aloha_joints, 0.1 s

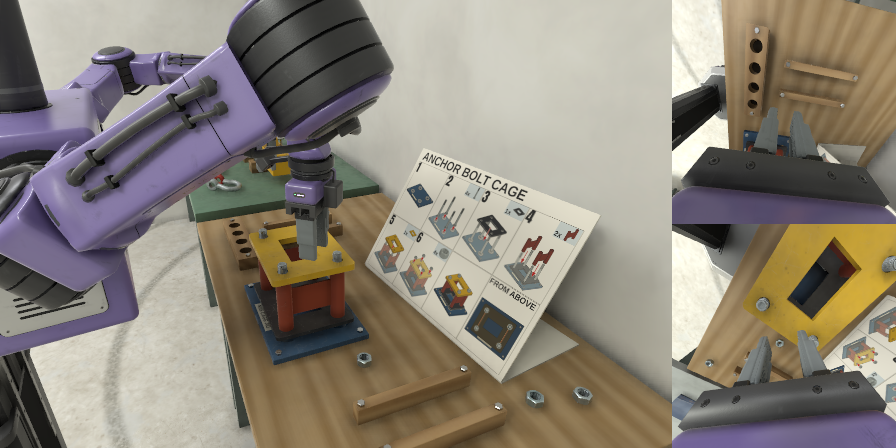R joints 130 33 58 119 93 81 -85, 403 -91 195, 0 1 -100, 73 68 0, 38. L joints 127 67 58 112 -43 -106 -21, 460 306 212, 0 0 -100, 100 -9 0, 20. Torso joints 744. Base. Camera 145 -677 538, 41 80 -43, 89 -46 -1
[2.212, 1.175, 1.020, 1.959, -0.747, -1.852, -0.365, 0.21, 2.267, 0.583, 1.009, 2.079, 1.628, 1.420, -1.486, 0.41, 0.744, 0.000, 0.000, 0.000]

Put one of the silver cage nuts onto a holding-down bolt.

[2.211, 1.174, 1.020, 1.958, -0.747, -1.852, -0.365, 0.21, 2.276, 0.721, 0.898, 2.067, 1.559, 1.427, -2.229, 0.41, 0.744, 0.000, 0.000, 0.000]
